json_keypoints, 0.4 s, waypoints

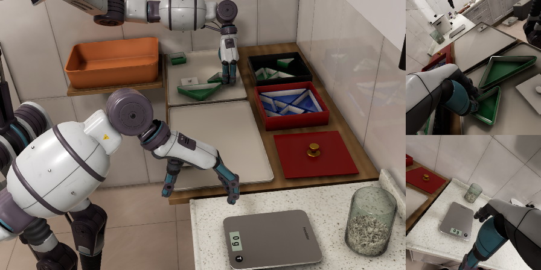R 597 -122 204, 0 0 -100, 97 26 0, 119, tips 21 -14 152, 30 130 154, 6 130 154. L 390 691 31, -4 6 -100, -50 87 7, 1, tips 21 -46 154, 34 -67 155, 9 -68 155. Base. Camera 899 -774 864, -32 75 -58, 93 36 -6
{"right": {"points": [596.8, -121.7, 323.7, 529.7, -139.9, 203.7, 663.9, -103.6, 203.7], "thumb": [21.3, -13.6, 151.9], "index": [29.9, 129.6, 153.6], "middle": [5.8, 130.3, 154.5]}, "left": {"points": [394.5, 683.6, 151.0, 384.8, 699.9, 32.0, 395.3, 681.5, 30.5], "thumb": [21.3, -45.7, 153.9], "index": [34.2, -66.7, 155.2], "middle": [9.1, -67.9, 154.8]}, "base": [0.0, 0.0, 0.000]}

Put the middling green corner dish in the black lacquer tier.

{"right": {"points": [597.1, -121.6, 323.8, 530.0, -139.9, 203.9, 664.1, -103.5, 203.8], "thumb": [21.2, -13.5, 151.9], "index": [30.0, 129.5, 153.6], "middle": [5.7, 130.2, 154.5]}, "left": {"points": [394.4, 683.6, 154.5, 385.2, 699.5, 35.5, 394.9, 682.1, 34.1], "thumb": [23.4, -64.7, 147.2], "index": [31.3, -57.0, 151.3], "middle": [8.3, -59.8, 151.2]}, "base": [-0.1, 0.2, 0.000]}
